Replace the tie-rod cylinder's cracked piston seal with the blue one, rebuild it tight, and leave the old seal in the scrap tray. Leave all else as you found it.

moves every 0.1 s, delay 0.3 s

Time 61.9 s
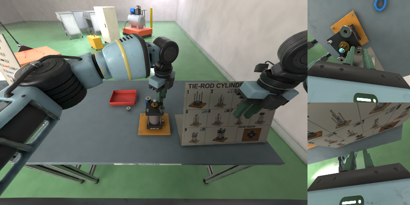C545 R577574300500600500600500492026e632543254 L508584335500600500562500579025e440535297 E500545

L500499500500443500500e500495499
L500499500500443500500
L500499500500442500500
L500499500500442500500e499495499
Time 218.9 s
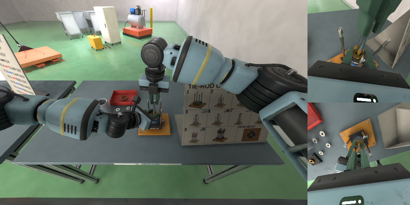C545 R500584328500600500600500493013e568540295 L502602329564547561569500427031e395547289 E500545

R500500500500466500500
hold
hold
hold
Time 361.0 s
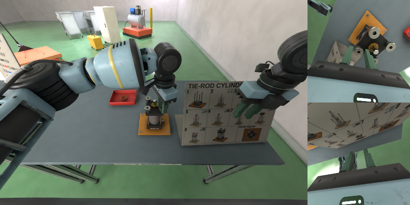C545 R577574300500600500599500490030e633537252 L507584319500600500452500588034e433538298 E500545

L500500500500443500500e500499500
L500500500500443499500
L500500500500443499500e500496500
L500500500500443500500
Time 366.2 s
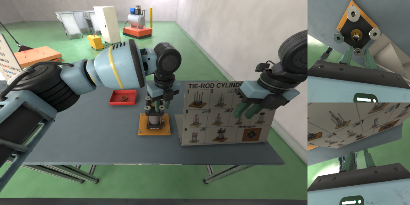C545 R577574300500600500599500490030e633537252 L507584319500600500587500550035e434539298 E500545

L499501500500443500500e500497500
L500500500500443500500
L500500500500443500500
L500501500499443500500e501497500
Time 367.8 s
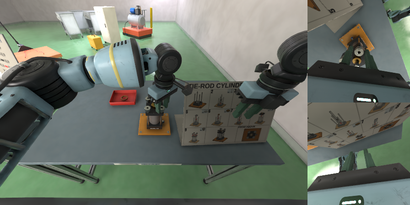C545 R577574301500600500599500490030e633537252 L507584319499600500431500428035e434536297 E500545

L500500500500505500500e501496500
L500500500500526500493e501497500
L500501500500547500500
L500501501500556500500
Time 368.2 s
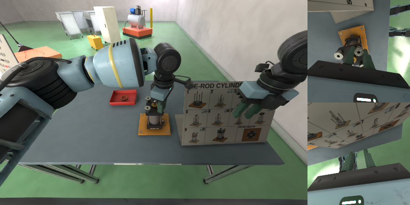C545 R577574301500600500599500490030e633537252 L507584319500600500453500412025e433536298 E500545

L500501501500557500500
L500501501501557500500e499501500
L500501501500557500500
L500501501500557500500
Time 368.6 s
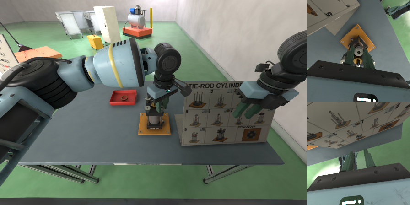C545 R577574301500600500599500490030e633537252 L507584319500600500412500452025e433536298 E500545

L500501501500557500500e500502500
L500501501500557500500
L500501500500557499500
L500501500500557499500e498501500
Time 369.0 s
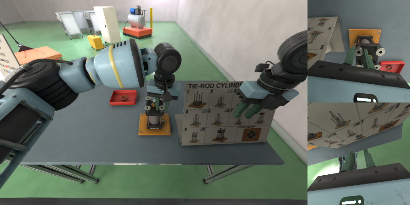C545 R577574301500600500599500490030e633537252 L507584319500600500406500534025e434538298 E500545

L500501500500557500500
L500501500500557500500
L500501500500558500500
L500501500500558500500e500501500
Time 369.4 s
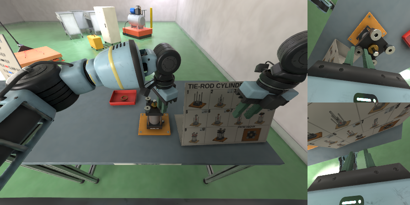C545 R577574301500600500599500490030e633537252 L507585319500600500464500593025e433538298 E500545

L500501500500557500500
L500501500500557500500
L500501500500557500500
L500501500500557500500e500499500
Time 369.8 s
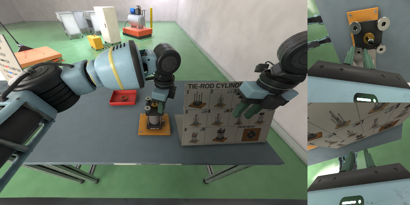C545 R577574301500600500599500490030e633537252 L507585319500600500547500588025e433539298 E500545

L500501500500557500500
L500501500500557500500
L500501500500557500500
L500501500500554500500e500500500
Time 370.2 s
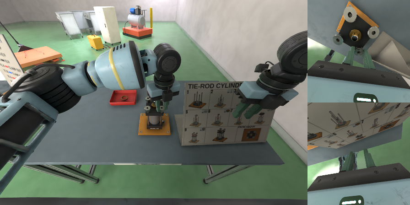C545 R577574301500600500599500490030e633538252 L507585319500600500594500533025e434540298 E500545

L500501500500534500500
L500501500500512500500
hold
hold
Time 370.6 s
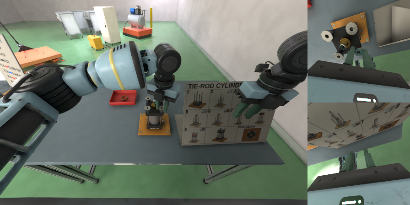C545 R577574301500600500599500490030e633537252 L507585319500600500582500443025e434540298 E500545

L500501500500500500510
hold
hold
hold
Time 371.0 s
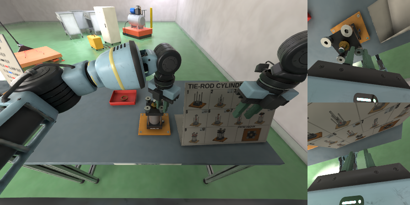C545 R577574301500600500599500490030e633537252 L507585319500600500575500434025e434540298 E500545

L500499500500487500500
L500499500500464500500
L500500500500448500500e499498500
L500500500500444500500
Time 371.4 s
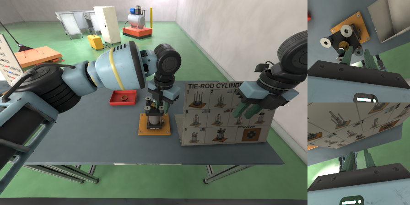C545 R577574301500600500599500490030e633537252 L507585319500600500577500436035e434540298 E500545

L500500500500443500500
L500500500500443500500e501498500
L500500500500443500500
L500499500500443500500
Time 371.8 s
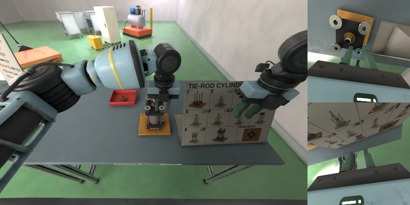C545 R577574300500600500599500490030e633537252 L507584319500600500600500505035e434540298 E500545

L500500500500443500500e500498500
L500500500500443500500
L500500500500443500500
L500501500500443500500e500498500
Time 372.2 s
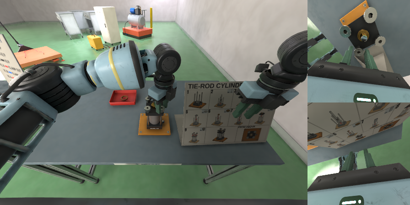C545 R577574301500600500599500490030e633537252 L507585319500600500561500579035e433540298 E500545

L500500500500443500500
L500500500500443500500
L500500500500443500500e501498500
L500500500499443500500
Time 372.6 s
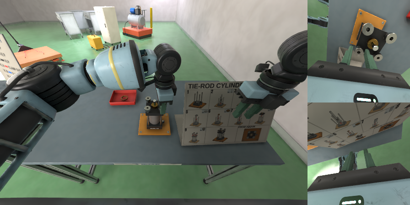C545 R577574301500600500599500490030e633537252 L507585319500600500481500598035e433539298 E500545

L500500500500442500500e501497500
L500500500500442500500
L500500500500443500500e498495499
L500500500500443499500
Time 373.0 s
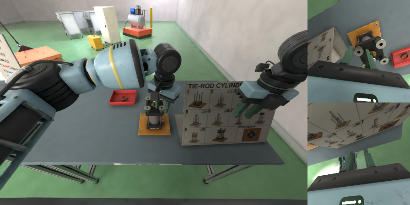C545 R577574301500600500599500490030e633537252 L507585319500600500413500550035e433538298 E500545

L500499500500443500500
L500500500500443500500e500498500
L500500500500443500500
L500500500500454500465
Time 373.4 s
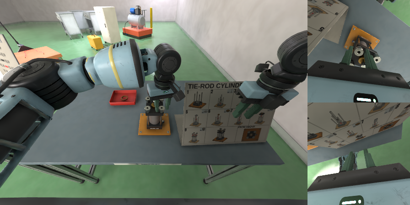C545 R577574301500600500599500490030e633537252 L507585319500600500406500467035e433537298 E500545

L500500500500476500500
hold
hold
L500500500500511500500e500498500
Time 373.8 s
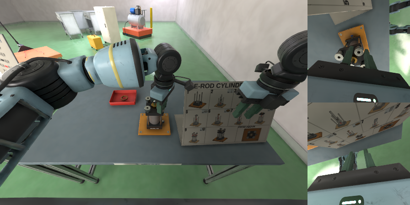C545 R577574301500600500599500490030e633537252 L507585319500600500448500415032e433536298 E500545

L500501500500533500500
L500501500500550500500
L500501500500557500500e500501500
L500501500500558500500
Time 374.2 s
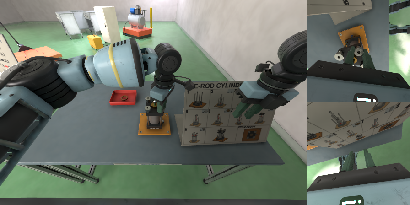C545 R577574300500600500599500490030e633537252 L507584319500600500442500418024e433536297 E500545

L500501500500557500500
L500501501500557500500
L500501500500557500500e500501500
L500501500500557500500
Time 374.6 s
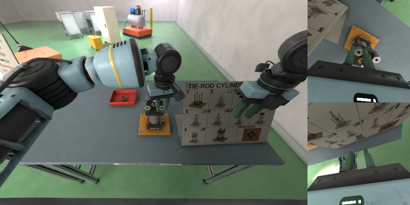C545 R577574301500600500599500490030e633537252 L507584319500600500401500488024e433537298 E500545

L500501500500557500500
L500501500500557500500
L500501500500557500500e500500500
L500501500500557500500
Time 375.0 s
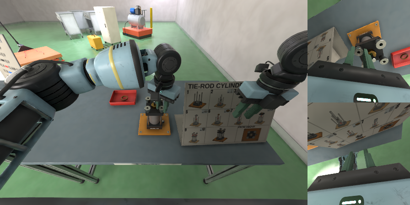C545 R577574301500600500599500490030e633537252 L507585319500600500426500567024e433538298 E500545

L500501500500557500500
L500501500500558500500
L500501500500558500500e500500500
L500501500500557500500
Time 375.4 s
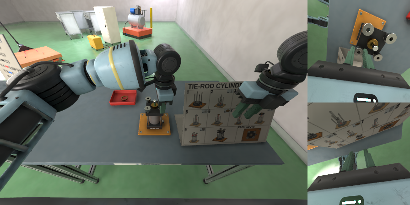C545 R577574301500600500599500490030e633537252 L507585319500600500491500600024e433539298 E500545

L500501500500557500500
L500501500500557500500
L500501500500557500500e500500500
L500501500500557500500
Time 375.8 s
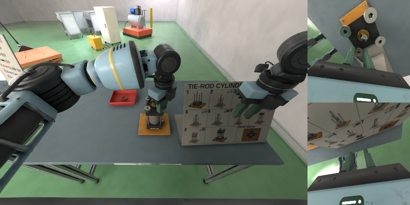C545 R577574301500600500599500490030e633537252 L507585319500600500577500564024e433540298 E500545

L500501500500557500500
L500501500500558500500
L500501500500550500500e500499500
L500501500500528500500
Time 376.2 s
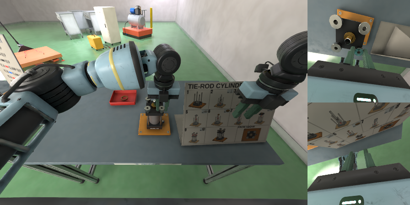C545 R577574301500600500599500490030e633538252 L507585319500600500599500485024e433540298 E500545

hold
L500500500500502500500
hold
L500500500500501500511
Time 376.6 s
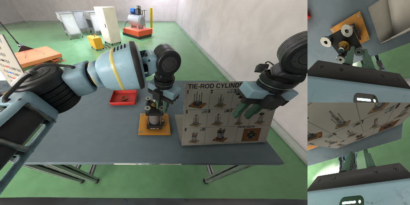C545 R577574301500600500599500490030e633538252 L507585319500600500576500435025e434540298 E500545

hold
hold
hold
L500499500
L500495500
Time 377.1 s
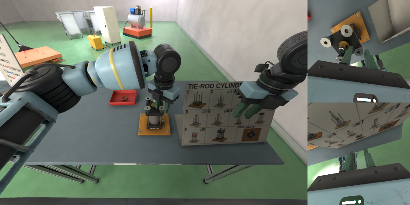C545 R577574301500600500599500490030e633537252 L507585319500600500576500435036e434540298 E500545

L500489500500498500500
L500484499500491500500
L499483497501480500500
L497486495501466499500
L493490495501456499500e490492499
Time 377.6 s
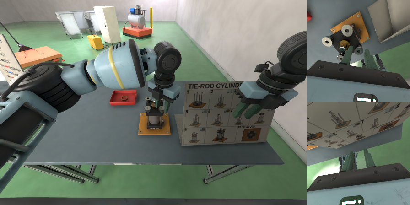C545 R577574301500600500599500490030e633537252 L507583319500600500576500435036e434539298 E500545

L487493497501450500500e488492499
L484496499501447500500e484493498
L480498501501446500500
L479501502500447501500
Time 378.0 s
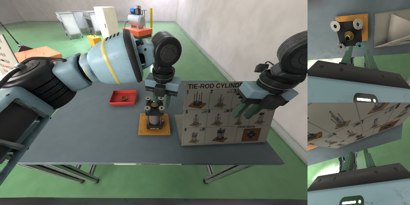C545 R577574301500600500599500490030e633537252 L506577317501600501597500476036e432536297 E500545

L478507503499451500500
L481512504498458499500
L486517504498471498500e487507499
L493518502499484499500
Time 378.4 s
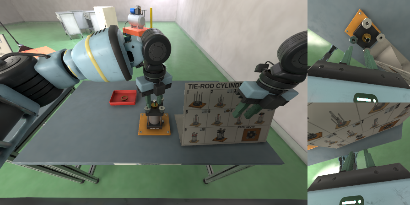C545 R577574301500600500599500490030e633537252 L498576318499600503585500553036e425534297 E500545

L497514501500493500500
L500509500500498500464
hold
hold
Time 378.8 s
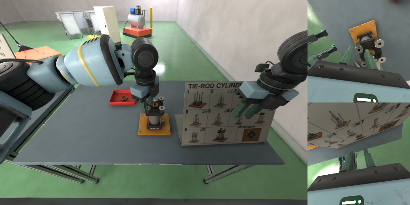C545 R577574300500600500599500490030e633537252 L492582319500600500553500585036e418537296 E500545

hold
hold
hold
L499501499500525500500
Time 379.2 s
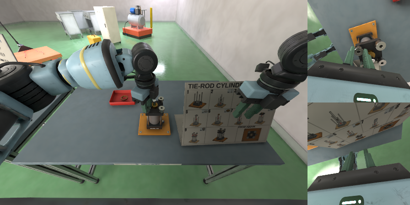C545 R577574301500600500599500490030e633537252 L492584319500600500551500586025e418538296 E500545

L499501499500549500500
L499501499499559500500e500502500
L499500498500560501500
L499500498500560501500
L499500498500557501500
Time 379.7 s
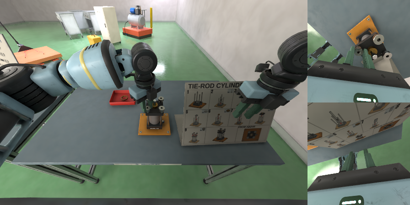C545 R577574301500600500599500490030e633537252 L491584319501600500583499556025e418539296 E500545

L499500499500537500500
hold
hold
hold
